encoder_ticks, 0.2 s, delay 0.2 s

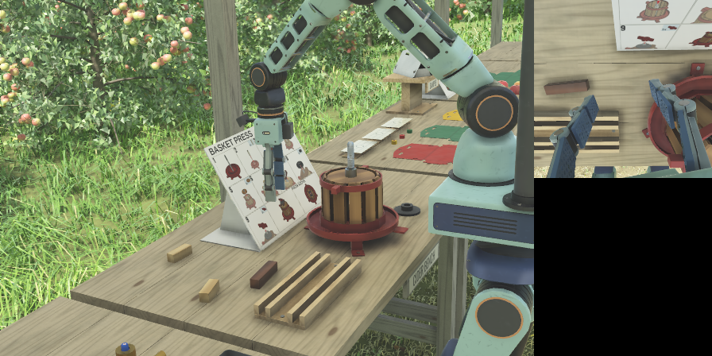R joints -27 37 -30 102 24 48 -29, 525 36 978, 0 0 -100, 25 -97 0, 76. Torso joints 425. Base. Camera -276 1368 1509, 50 -81 -31, -86 -51 -6
1743,2465,1710,3209,2315,2590,1719,76,425,0,0,2048

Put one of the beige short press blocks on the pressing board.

1647,2549,1745,3130,2339,2580,1846,86,425,0,0,2048
